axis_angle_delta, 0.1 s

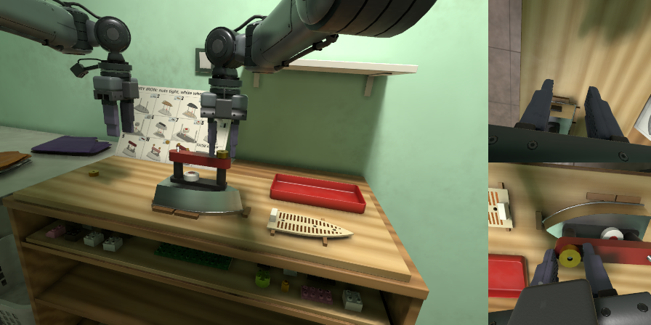R 318 -45 165, 0 0 -100, -28 96 0, 35. L 324 221 180, 0 0 -100, 100 2 0, 42. Base. Camera -204 -221 321, 92 22 -31, 25 -97 7

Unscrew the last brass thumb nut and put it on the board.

right position: 0.0 0.0 0.0; rotation: 0.00 -0.01 -1.00 28.9
left position: 0.0 0.0 0.0
base: 0.0 0.0 0.0
